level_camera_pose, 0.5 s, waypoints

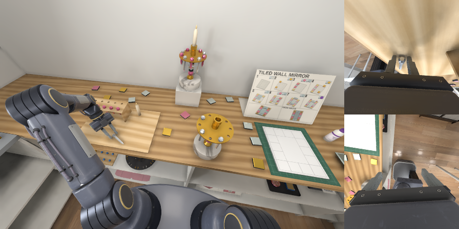R 499 311 -1, 0 100 0, 7 0 -100, 110. L -346 628 392, 40 86 -31, 62 0 79, 29. Base. Head 8 49. Camera 1504, 0 75 66, 100 0 0
R625578250500600500507500400110 L413657348540586469562500579029 B500500500 E500500

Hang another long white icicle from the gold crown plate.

L414653348539587469562500578015
